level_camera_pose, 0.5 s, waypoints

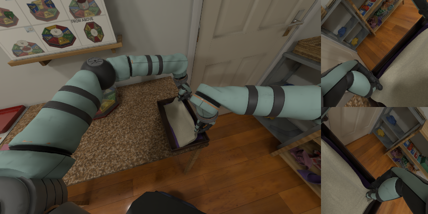R 124 416 225, -39 91 -9, 89 41 22, 0, tips 13 33 105, 18 43 106, 4 41 105. L 72 417 408, -39 92 -10, -89 -40 -21, 0, tips 10 -42 99, 16 -30 100, 4 -49 104. Base. Head 20 36. Camera 1265, -6 75 66, 100 8 0
R531604306461591491589541522000t500500500i500500500m500500500 L518604352461592490411460479000t500500500i500500500m500500500 B500500500 E500500

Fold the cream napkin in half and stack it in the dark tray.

R531604306461591491589541522021t499490499i500513499m499515501 L518604352461592490411460479021t503520505i502476506m500495501
